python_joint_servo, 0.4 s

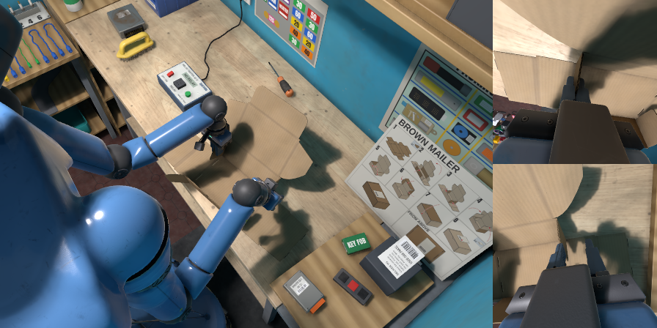R joints -5 -7 118 -4 -79 6, 500 -192 111, 53 -2 -85, -3 -100 0, 38. L joints -18 20 83 0 -104 16, 524 70 62, -3 0 -100, -4 -100 0, 6. Torso joints 818. Base. Camera 56 -467 1188, 38 33 -87, 66 -75 0
right.servo_j([-0.087, -0.118, 2.063, -0.062, -1.387, 0.113])
right.gripper.move(0.038)
left.servo_j([-0.314, 0.342, 1.445, 0.005, -1.816, 0.277])
left.gripper.move(0.006)
torso.move(0.818)
base.move(0.000, 0.000, 0.000)

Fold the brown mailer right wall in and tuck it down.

right.servo_j([0.223, -0.004, 1.913, 0.031, -1.727, -0.180])
right.gripper.move(0.000)
left.servo_j([-0.368, 0.118, 1.686, -0.088, -1.557, 0.321])
left.gripper.move(0.000)
